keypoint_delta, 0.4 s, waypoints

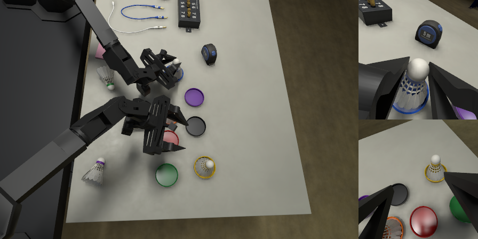R 81 569 149, 77 63 -14, -14 -4 -99, 66. L 71 651 439, 67 45 59, 66 1 -75, 25. Camera 737, 12 94 32, 99 -13 0

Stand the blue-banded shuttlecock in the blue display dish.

R500500501500501500500501500 L500507500497501503503502496
